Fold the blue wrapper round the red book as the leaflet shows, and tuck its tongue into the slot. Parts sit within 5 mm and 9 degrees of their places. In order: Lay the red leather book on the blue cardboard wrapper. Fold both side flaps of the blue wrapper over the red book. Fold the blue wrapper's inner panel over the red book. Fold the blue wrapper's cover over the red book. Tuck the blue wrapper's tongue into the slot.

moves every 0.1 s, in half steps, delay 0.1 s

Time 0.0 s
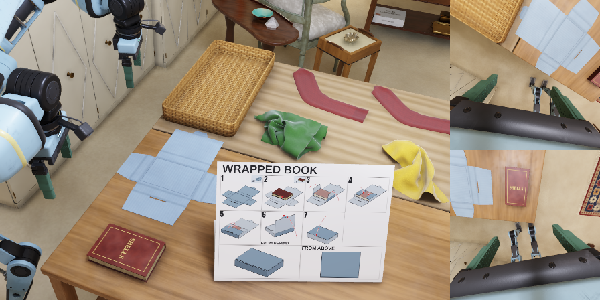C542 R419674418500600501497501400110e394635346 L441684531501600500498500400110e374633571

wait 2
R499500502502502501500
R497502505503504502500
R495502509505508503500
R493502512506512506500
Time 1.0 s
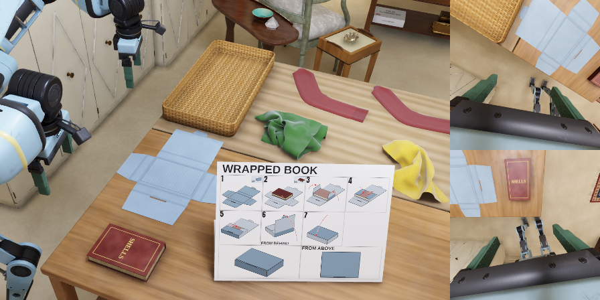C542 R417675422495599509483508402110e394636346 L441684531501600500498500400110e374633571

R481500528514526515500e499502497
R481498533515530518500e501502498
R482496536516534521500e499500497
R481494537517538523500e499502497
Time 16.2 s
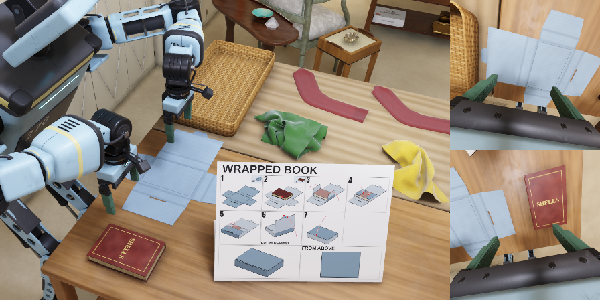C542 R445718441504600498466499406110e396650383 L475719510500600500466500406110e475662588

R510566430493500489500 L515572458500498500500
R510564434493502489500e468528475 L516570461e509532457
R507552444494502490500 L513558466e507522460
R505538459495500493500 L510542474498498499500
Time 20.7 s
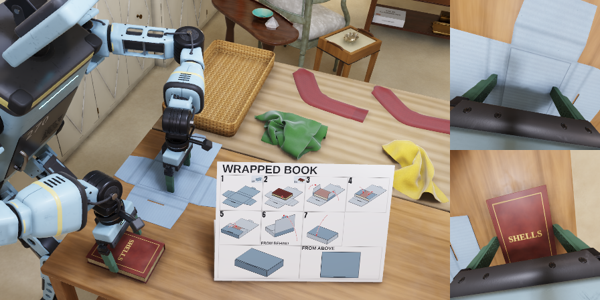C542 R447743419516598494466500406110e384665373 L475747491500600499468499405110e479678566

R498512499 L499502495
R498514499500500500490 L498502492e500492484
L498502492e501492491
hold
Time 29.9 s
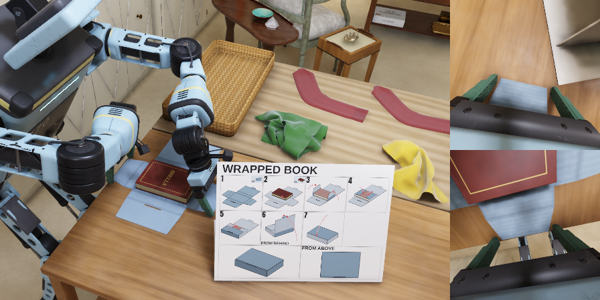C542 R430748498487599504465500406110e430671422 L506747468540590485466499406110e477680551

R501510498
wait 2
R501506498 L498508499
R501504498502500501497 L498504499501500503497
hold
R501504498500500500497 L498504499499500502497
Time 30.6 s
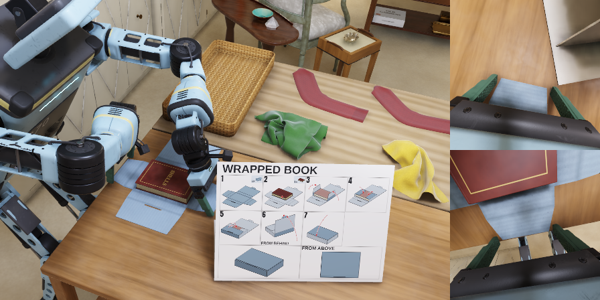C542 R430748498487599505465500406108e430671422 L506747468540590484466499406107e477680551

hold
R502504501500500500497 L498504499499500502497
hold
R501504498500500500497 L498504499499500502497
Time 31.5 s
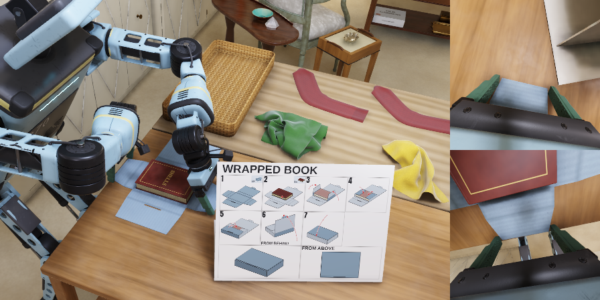C542 R430748498487599505465500406101e430671422 L506747468539591485466499406101e477680552

R501490498 L498490499
R502498501 L500498500
R500506500500500500509 L500506500500500500509
L500508500
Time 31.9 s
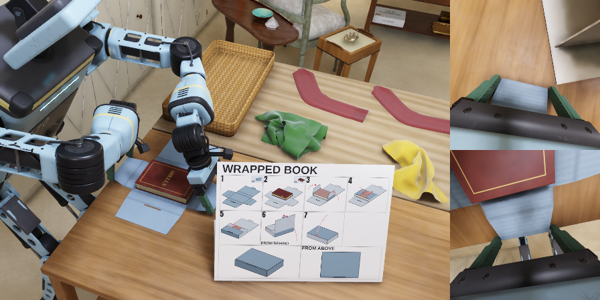C542 R430746498487599505465500406101e430670422 L506745468539591484466498406101e478680552

R500502500
hold
hold
hold
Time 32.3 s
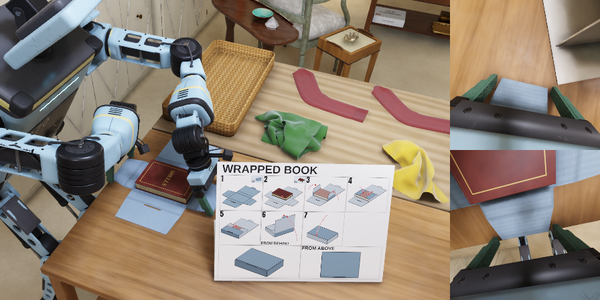C542 R430747498487599505465500406110e430671422 L505746468539591484466498406110e477680552

R500502500
R500504500 L500502500
R500506500 L500506500
hold
hold
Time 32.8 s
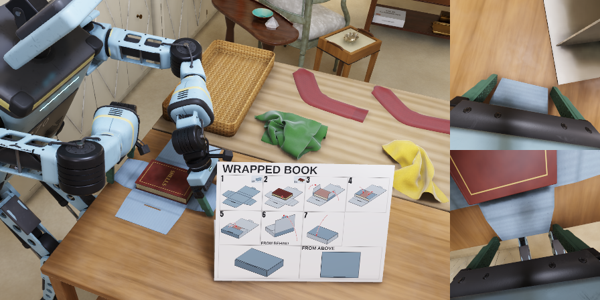C542 R430748498487599505465500406110e430671422 L506747468539591484466499406110e477681552

R500502500500500500497 L500502500500502500497
hold
R500502500500500500497 L500502500500500500497
hold
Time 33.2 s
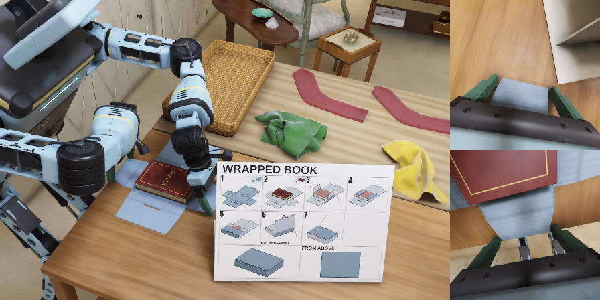C542 R430748498487599504465500406105e430671422 L505747468539591484465499406104e477681552

R500502500500500500497 L501502498500500500497
hold
R500502500500500500497 L503502499500500500497
hold
R500500500 L502500501
R500496500 L500494500
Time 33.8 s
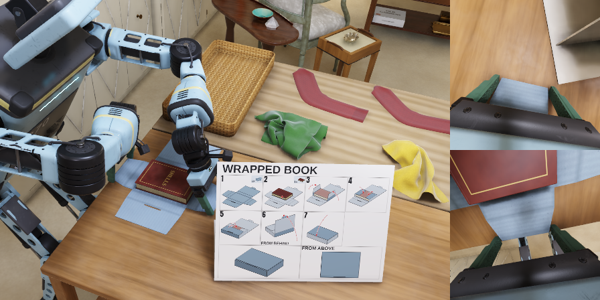C542 R430748498487599504465500406102e430671422 L505747468539591484465499406102e477681552

R500492500499500497500 L500486500499500502500
R501488498498500492500 L500478500e501482498
R501484498496500491500 L497474501501500503500
R501482498496500491500 L494472503
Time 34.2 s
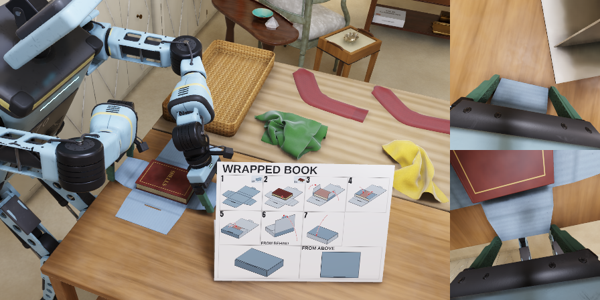C542 R430746498491600503465500406101e430670422 L505743468538591484465498406102e478679552

R503480499496500491500 L491470504501500503500
R505478499496500491500 L485468505502500504500
R508478498497500489500 L480466507502500504500
R509476496495500488500 L476468509501498503500
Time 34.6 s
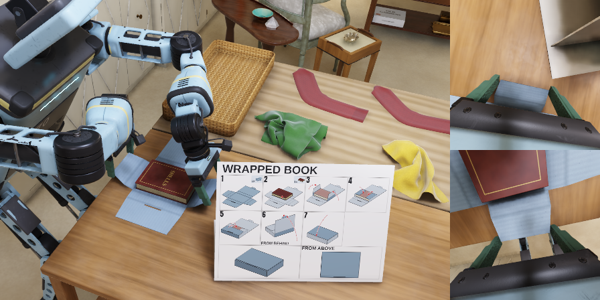C542 R431741497498600500465500406101e430665423 L503737470535592485465498406101e478675553

R511478497495500488500 L473472510501498503500
R514480496495498488500 L471476511502500504500
R515482495495498488500e496472507 L468480512502500504500
R515484495494500490500 L469486510e500484504
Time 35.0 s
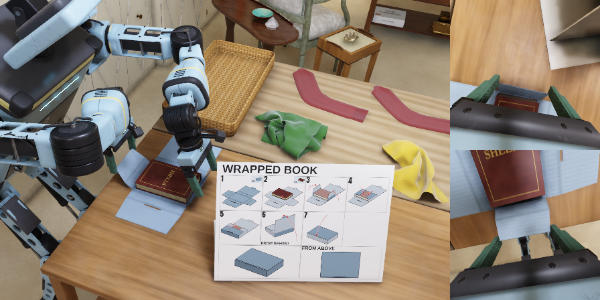C542 R434737496508600497465500406101e430660424 L497731472533593486465499406100e478672555

R512488495495500493510 L472492509501500503509
R508492498 L483496506
hold
R501500498
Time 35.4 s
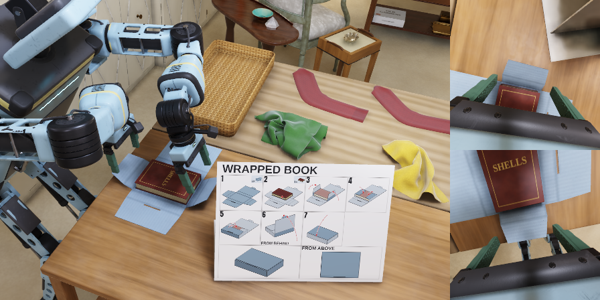C542 R436735496512599495465499406110e429656425 L492730474532594487465498406109e478670557

hold
hold
R500500500501500498500
hold
hold
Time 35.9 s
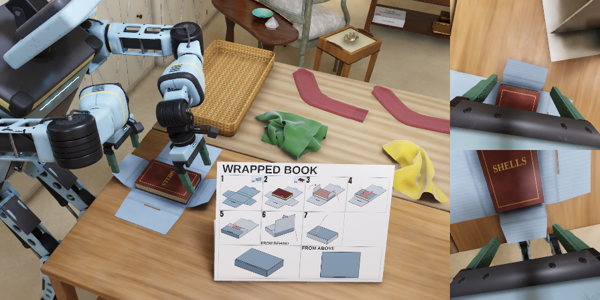C542 R436735495513599495465500406110e429656425 L492730474532594487466498406109e478670557

R487502499499500502460 L501502503507528504500
R470504499501500503460 L502504504515560506500
R462506499501500503460 L503504506518580508500
R460506498501500503460 L502504508522590510500e500498507
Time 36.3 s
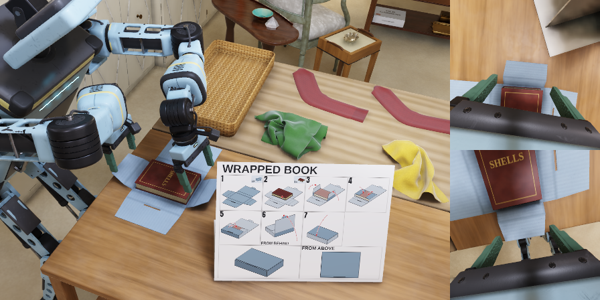C542 R433735495512599495465499406090e429656425 L492730474527595485446502416109e478670558

R457506498501500503460 L502504508522594510500
R462510499500500500469 L504502509522594510500
R475528499496500491500 L503502511522594510500
R488544500492500482500 L503504511520592509500e498498476
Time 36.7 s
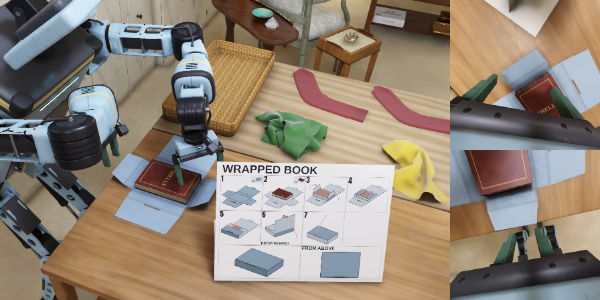C542 R425737495511599495465500406033e429657426 L493731476510599488405506470109e478671558

R495542501493500480500 L504504509518578508500
R497530501496500484500 L505500507513558505500
R500516500496500491500e505502524 L501500505507534504500
R500508500e501494514 L501500503503514502500
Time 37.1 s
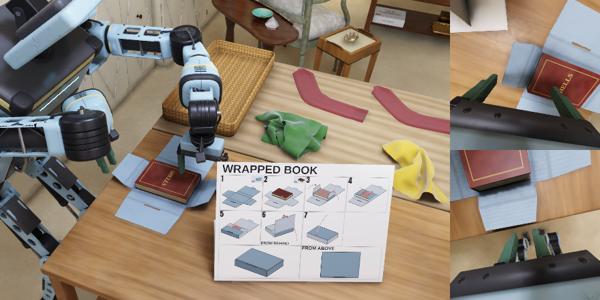C542 R423745495524597491465500406030e432659434 L494731478501600498404501528109e478671554

Re500496504
hold
hold
hold
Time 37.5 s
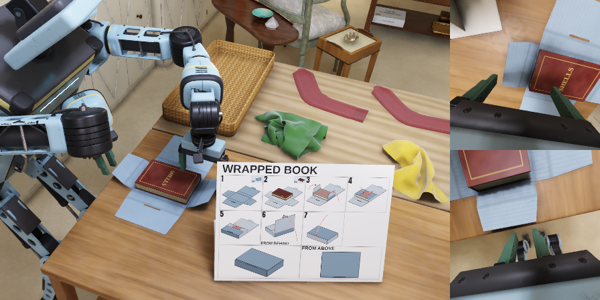C542 R423746495525596490465499406030e432659436 L494731478500600500406500534109e478671553

R507500500501500498500 L500524500
R514498496499500497500 L501544498
R517498494498500496500 L498544499500502500500
R517496494497500494500 L496528500
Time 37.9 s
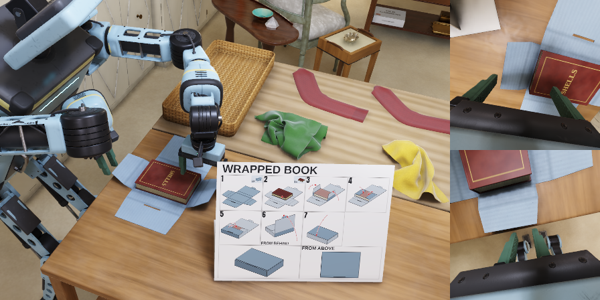C542 R424746495526596490465500406030e432658435 L494736478500600500406500534109e478674553

R517486494497500489500 L491514504
R520476493495500485500 L487502506
R527468490494500483500 L484492507
R529466489494500483500 L482484508
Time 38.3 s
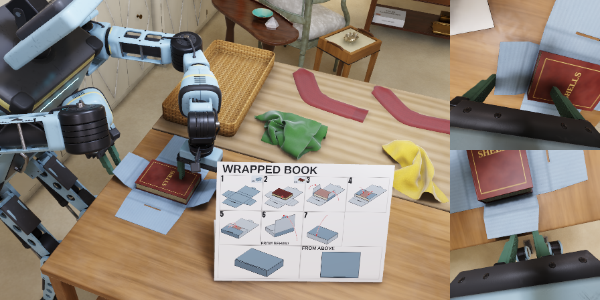C542 R428743493533593487465499406030e431655436 L492740479500600500406500535110e478676554

R533466487492500482500 L482480508e500478512
R536470486494500483500 L479480509e500478512
R538476485495500485500 L475482511495500501500e502490524
R537480484494500487500 L472484512491500504500
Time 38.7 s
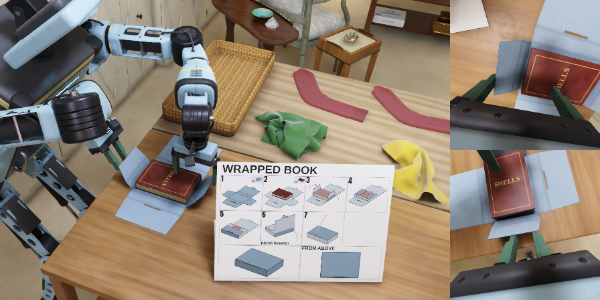C542 R435735491546587482465500407030e429649436 L488736480500600500406500535109e478672556

R527486490 L481488510
R512494495 L490496506
L495500501499500502500
hold
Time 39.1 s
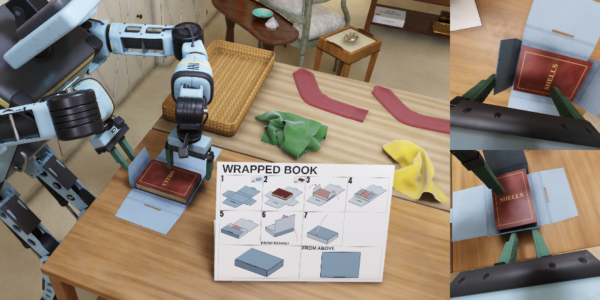C542 R441732488550584480464499407030e428647435 L484733482499600496406500535109e479672561

R502500501 L500500500
hold
hold
R516500493499500495500 L491498504497500501500
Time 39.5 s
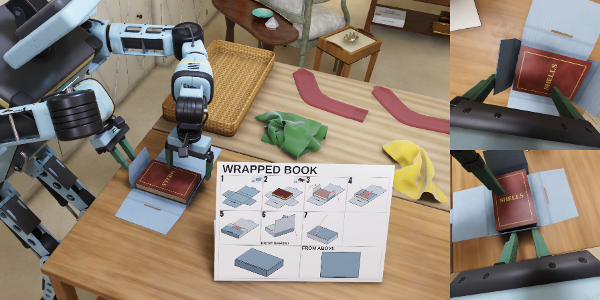C542 R441732488550584480464499407030e428647435 L483733482498600495406500535109e479672561

R532498488498500492500e497494494 L481496512492500502500
R540504486497500494500e497496494 L477494517489500503500
R540512486498500496500e500502488 L475494520488500505500
R535516488499500497500 L476494518487500506500
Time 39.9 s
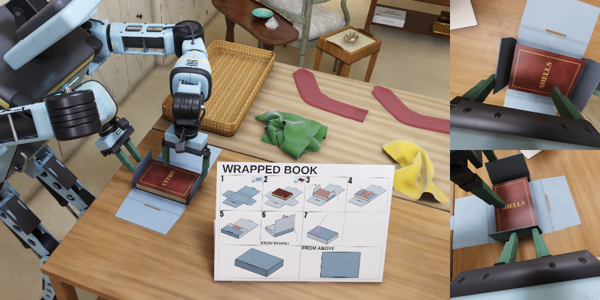C542 R447733486554582478464499407030e428646434 L480733485497599490406500535109e479673566

R525518489 L476496514487500506500
R515514495 L477500512490500506500
L479504509491500504500
R497498501 L480514507491500504500
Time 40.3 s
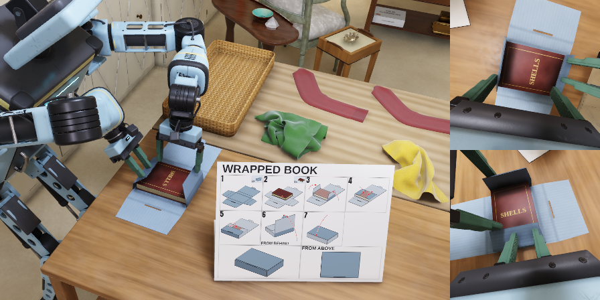C542 R452736484554581478464499407030e428648432 L475732488493598481406500535110e479675575

R486490504502500501500 L483524506494500503500
R464478514506500510500 L491532504496500502500
R446468522507500520500 L496532502
R446472522508500526500e491484483 L497528501
